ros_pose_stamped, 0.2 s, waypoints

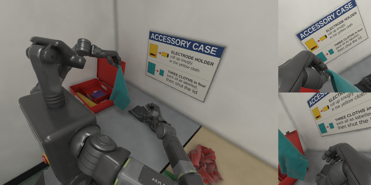R 411 -108 1029, -2 91 -42, 96 14 26, 46, tips 15 16 124, 21 78 125, 4 77 125, -13 78 122, -28 80 109. L 428 150 1224, 39 -22 -90, -90 12 -42, 0, tips 14 -45 122, 21 -56 125, 4 -53 124, -12 -50 121, -28 -52 109. Base. Camera -86 -470 1559, 64 54 -55, 67 -74 5
right_pose: {position: {x: 0.4113, y: -0.1075, z: 1.0292}, orientation: {x: -0.497, y: -0.681, z: -0.427, w: 0.327}}
right_gripper: {position: 0.0462}
right_thumb: {thumb_x: 0.0152, thumb_y: 0.0163, thumb_z: 0.1244}
right_index: {index_x: 0.0211, index_y: 0.0776, index_z: 0.1253}
right_middle: {middle_x: 0.0039, middle_y: 0.0774, middle_z: 0.1251}
right_ring: {ring_x: -0.0127, ring_y: 0.0783, ring_z: 0.1221}
right_little: {little_x: -0.0276, little_y: 0.0801, little_z: 0.1092}
left_pose: {position: {x: 0.4281, y: 0.1495, z: 1.2238}, orientation: {x: -0.628, y: 0.744, z: -0.214, w: 0.081}}
left_gripper: {position: 0.0000}
left_thumb: {thumb_x: 0.0145, thumb_y: -0.0452, thumb_z: 0.1216}
left_index: {index_x: 0.0206, index_y: -0.0558, index_z: 0.1251}
left_middle: {middle_x: 0.0037, middle_y: -0.0534, middle_z: 0.1236}
left_ring: {ring_x: -0.0124, ring_y: -0.0504, ring_z: 0.1214}
left_little: {little_x: -0.0279, little_y: -0.0521, little_z: 0.1091}
base: {forward: 0.0000, left: 0.0000, turn_left: 0.000}

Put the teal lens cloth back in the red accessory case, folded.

right_pose: {position: {x: 0.4101, y: -0.1055, z: 1.0297}, orientation: {x: -0.496, y: -0.678, z: -0.432, w: 0.329}}
right_gripper: {position: 0.0459}
right_thumb: {thumb_x: 0.0150, thumb_y: 0.0158, thumb_z: 0.1244}
right_index: {index_x: 0.0212, index_y: 0.0778, index_z: 0.1253}
right_middle: {middle_x: 0.0039, middle_y: 0.0778, middle_z: 0.1251}
right_ring: {ring_x: -0.0127, ring_y: 0.0781, ring_z: 0.1220}
right_little: {little_x: -0.0275, little_y: 0.0799, little_z: 0.1092}
left_pose: {position: {x: 0.4273, y: 0.1385, z: 1.2216}, orientation: {x: -0.626, y: 0.744, z: -0.219, w: 0.079}}
left_thumb: {thumb_x: 0.0174, thumb_y: -0.0563, thumb_z: 0.1167}
left_index: {index_x: 0.0207, index_y: -0.0457, index_z: 0.1209}
left_middle: {middle_x: 0.0040, middle_y: -0.0525, middle_z: 0.1233}
left_ring: {ring_x: -0.0125, ring_y: -0.0508, ring_z: 0.1215}
base: {forward: -0.0001, left: 0.0000, turn_left: 0.000}
